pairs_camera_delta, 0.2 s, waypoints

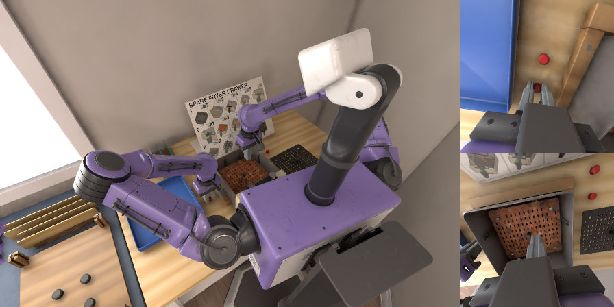R 73 11 928, 0 69 72, 84 -39 37, 0. L -86 183 907, 1 69 72, 84 -40 37, 17. Base. Camera 796, -1 -69 -72

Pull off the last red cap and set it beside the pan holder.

R: position x=-1 y=+0 z=+0 rotation rx=+0.1 ry=-0.1 rz=+0.2 grip=+28 | L: position x=+0 y=-1 z=+1 rotation rx=-0.2 ry=+0.3 rz=-0.2 grip=+11 | base forward=+0 left=+0 turn_left=+0.0
